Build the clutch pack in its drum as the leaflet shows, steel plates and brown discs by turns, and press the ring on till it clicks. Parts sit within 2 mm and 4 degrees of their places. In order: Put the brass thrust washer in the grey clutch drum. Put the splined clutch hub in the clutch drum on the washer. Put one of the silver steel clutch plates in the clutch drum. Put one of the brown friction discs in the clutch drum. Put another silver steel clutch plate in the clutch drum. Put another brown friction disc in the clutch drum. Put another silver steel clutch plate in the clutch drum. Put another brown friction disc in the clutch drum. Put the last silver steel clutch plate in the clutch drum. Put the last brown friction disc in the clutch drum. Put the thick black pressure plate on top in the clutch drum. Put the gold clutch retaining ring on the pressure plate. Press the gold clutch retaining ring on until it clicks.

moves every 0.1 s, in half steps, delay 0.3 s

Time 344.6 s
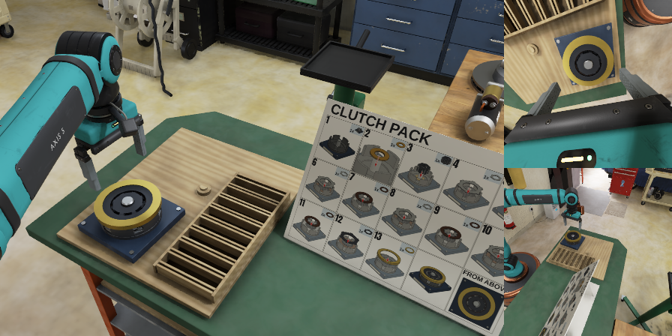C541 R435643411500600500446500416110

done
